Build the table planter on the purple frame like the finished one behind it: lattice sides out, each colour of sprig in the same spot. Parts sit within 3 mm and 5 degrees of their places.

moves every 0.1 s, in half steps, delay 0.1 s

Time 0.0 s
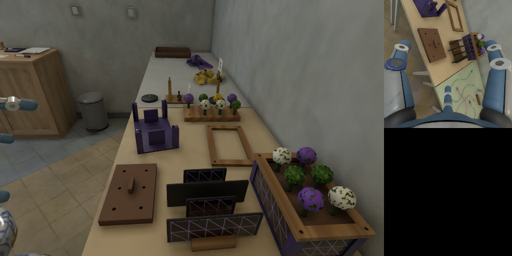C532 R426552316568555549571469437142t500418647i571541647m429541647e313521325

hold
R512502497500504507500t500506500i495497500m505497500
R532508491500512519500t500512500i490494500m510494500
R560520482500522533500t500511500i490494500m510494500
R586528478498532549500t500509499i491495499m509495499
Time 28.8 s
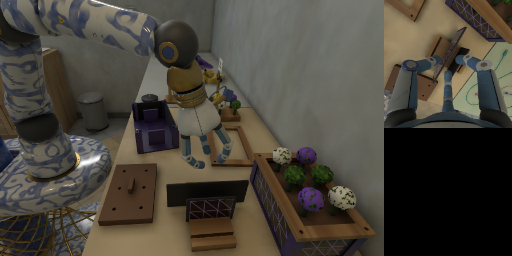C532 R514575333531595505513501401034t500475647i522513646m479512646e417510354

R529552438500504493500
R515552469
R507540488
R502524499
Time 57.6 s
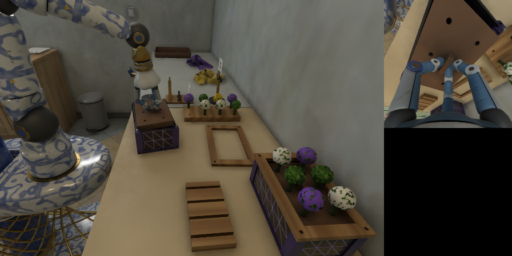C532 R465585421510599509594488533004t500483645i503505645m494505644e387498386

R503512501497500502500
R504512500497500502500
R503512498
R499496498500500500500
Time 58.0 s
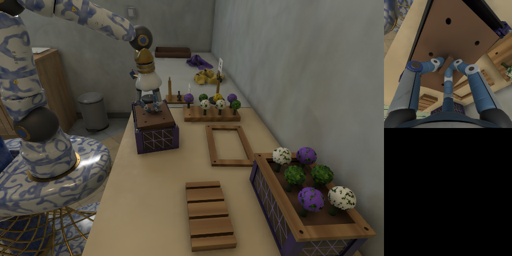C532 R465588421508600506594491533004t500483646i504505645m494505644e391498385

hold
hold
R502500499
hold
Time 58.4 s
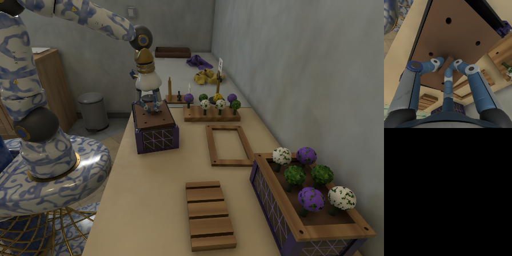C532 R465587421508600506594491533004t500483646i503505645m494505644e390498385

hold
R499488498
R499478498502500499500
R497474499505500497500
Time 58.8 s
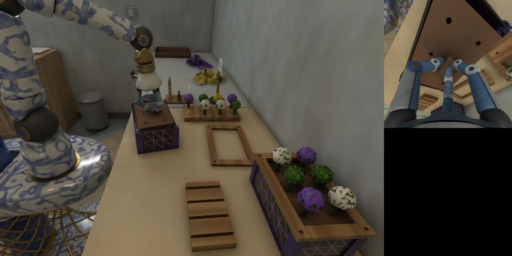C532 R465587421508600506594491533004t500483646i503505645m494505644e390498385

R498472501507500496500
R498474501507500496500
R498478501507498496500
R498486501
